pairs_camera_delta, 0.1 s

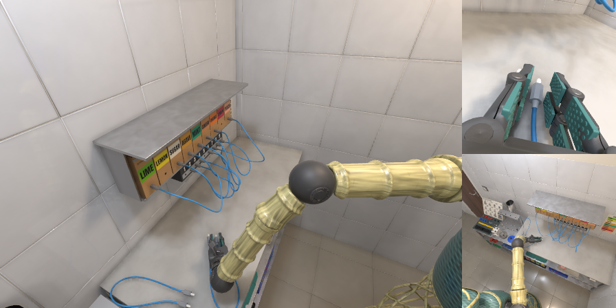R -66 394 991, -15 -21 97, 98 -13 13, 26. Base. Camera 919, -2 -82 -57

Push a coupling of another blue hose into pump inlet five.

position x=+0 y=+0 z=+0 grip=-26 | base forward=+0 left=+0 turn_left=+0.0
